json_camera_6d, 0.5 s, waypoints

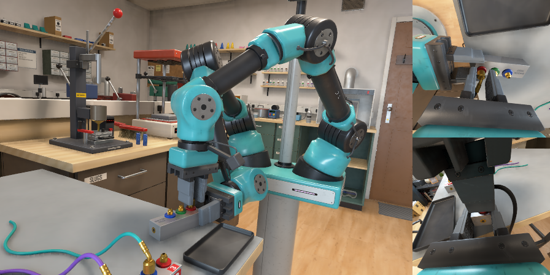R -20 159 589, -70 18 -69, -72 -15 68, 35. L -31 123 580, -7 99 14, -74 5 -67, 21. Camera 268, 6 -99 -15
{"right": {"position": [-0.020, 0.159, 0.589], "rotation": [-0.022, -0.972, -0.235, -0.717, -0.148, 0.681], "gripper": 0.035}, "left": {"position": [-0.031, 0.123, 0.580], "rotation": [0.673, 0.150, -0.724, -0.737, 0.049, -0.675], "gripper": 0.021}}

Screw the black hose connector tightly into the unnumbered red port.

{"right": {"position": [-0.021, 0.159, 0.589], "rotation": [-0.022, -0.972, -0.233, -0.717, -0.147, 0.681], "gripper": 0.000}, "left": {"position": [-0.031, 0.123, 0.580], "rotation": [0.993, 0.079, -0.085, -0.095, 0.144, -0.985], "gripper": 0.009}}
